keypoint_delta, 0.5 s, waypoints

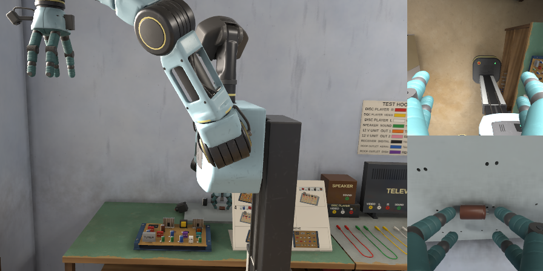R 119 666 1723, 2 92 39, -100 0 6, 48, tips 19 -32 131, 19 32 131, -19 31 131, -19 -32 131. L -338 -6 768, 0 100 0, -4 0 100, 112, tips 19 66 131, 19 -66 131, -19 -66 131, -19 66 131. Base. Camera 702, 1 17 99, 100 -3 0

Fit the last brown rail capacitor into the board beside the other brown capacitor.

R500502500488499502514499500t500506501i500493500m500494500r500506500 L500500500 B500500500
